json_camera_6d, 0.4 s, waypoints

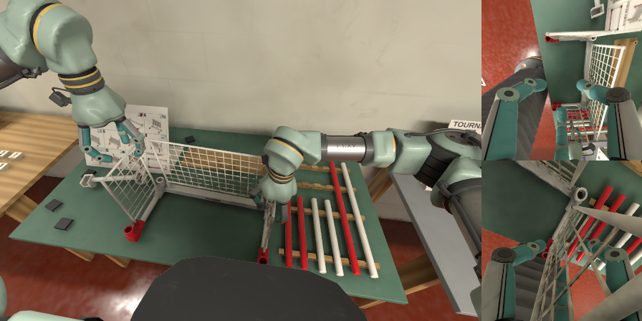R 94 137 582, -1 69 73, 97 17 -15, 56, tips 0 -37 146, 31 18 147, -31 18 147. L -274 -27 463, 0 69 72, -28 -69 67, 55, tips 0 36 147, 31 -18 147, -31 -18 147. Base. Head 8 46. Camera 715, 0 -69 -72
{"right": {"position": [0.094, 0.137, 0.582], "rotation": [0.228, -0.706, 0.670, 0.974, 0.170, -0.152], "gripper": 0.056, "thumb": [0.000, -0.037, 0.146], "index": [0.031, 0.018, 0.147], "middle": [-0.031, 0.018, 0.147]}, "left": {"position": [-0.274, -0.027, 0.463], "rotation": [-0.961, 0.200, -0.193, -0.278, -0.693, 0.665], "gripper": 0.055, "thumb": [0.000, 0.036, 0.147], "index": [0.031, -0.018, 0.147], "middle": [-0.031, -0.018, 0.147]}, "base": [0.000, 0.000, 0.000], "head": [0.138, 0.803]}

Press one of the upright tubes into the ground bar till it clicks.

{"right": {"position": [0.112, 0.056, 0.496], "rotation": [0.224, -0.704, 0.674, 0.975, 0.165, -0.151], "gripper": 0.056, "thumb": [0.000, -0.036, 0.146], "index": [0.031, 0.018, 0.147], "middle": [-0.031, 0.018, 0.147]}, "left": {"position": [-0.274, -0.027, 0.463], "rotation": [-0.961, 0.200, -0.193, -0.278, -0.693, 0.665], "gripper": 0.055, "thumb": [0.000, 0.036, 0.147], "index": [0.031, -0.018, 0.147], "middle": [-0.031, -0.018, 0.147]}, "base": [0.000, 0.000, 0.000], "head": [0.137, 0.803]}
